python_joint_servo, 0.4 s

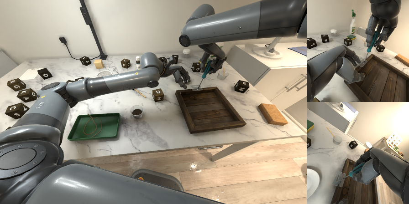R joints 124 42 -115 88 106 -97 138, 619 -147 161, 0 0 -100, 13 -99 0, 16, tips 16 27 123, 25 61 125, 6 59 124, -14 43 56. L joints 56 54 -54 118 60 -43 81, 564 -56 105, -16 -71 -68, -98 22 1, 34, tips 17 -22 124, 26 -72 125, 6 -72 124, -15 -72 121. Torso joints 441. Base. Head 13 50. Camera 126 17 442, 63 14 -76, 22 -98 0
right.servo_j([2.170, 0.726, -2.007, 1.532, 1.855, -1.688, 2.400])
right.gripper.move(0.016)
right.move_thumb(0.016, 0.027, 0.123)
right.move_index(0.025, 0.061, 0.125)
right.move_middle(0.006, 0.059, 0.124)
right.move_ring(-0.014, 0.043, 0.056)
left.servo_j([0.979, 0.943, -0.947, 2.062, 1.054, -0.746, 1.421])
left.gripper.move(0.034)
left.move_thumb(0.017, -0.022, 0.124)
left.move_index(0.026, -0.072, 0.125)
left.move_middle(0.006, -0.072, 0.124)
left.move_ring(-0.015, -0.072, 0.121)
torso.move(0.441)
base.move(0.000, 0.000, 0.000)
head.move(0.219, 0.866)

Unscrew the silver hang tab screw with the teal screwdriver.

right.servo_j([2.168, 0.719, -2.004, 1.528, 1.856, -1.689, 2.404])
right.gripper.move(0.001)
right.move_thumb(0.019, 0.038, 0.121)
right.move_index(0.024, 0.054, 0.122)
right.move_middle(0.006, 0.056, 0.123)
right.move_ring(-0.013, 0.043, 0.056)
left.gripper.move(0.035)
left.move_thumb(0.017, -0.021, 0.124)
